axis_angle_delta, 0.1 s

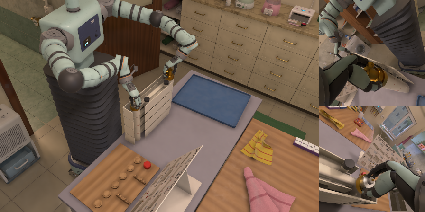R 415 -210 1098, 0 0 -100, 81 -59 0, 35, tips 11 15 105, 20 62 105, 6 62 105. L 493 81 1098, 0 0 -100, 62 78 0, 35, tips 13 -16 104, 20 -64 105, 5 -62 105. Base. Camera 821 -1034 1968, -23 68 -69, 93 36 4

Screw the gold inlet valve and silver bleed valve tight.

right position: 0.1 0.2 0.0; rotation: 0.12 0.12 -0.99 0.5; gripper: 1.9; thumb: 0.4 0.7 -0.1; index: -0.1 -0.3 0.0; middle: -0.1 -0.2 0.0
left position: 0.0 0.1 0.0; rotation: -0.47 0.73 0.49 0.2; gripper: 2.0; thumb: -0.3 -0.6 -0.1; index: -0.1 0.5 -0.1; middle: 0.0 0.4 -0.1
base: 0.0 0.0 0.0
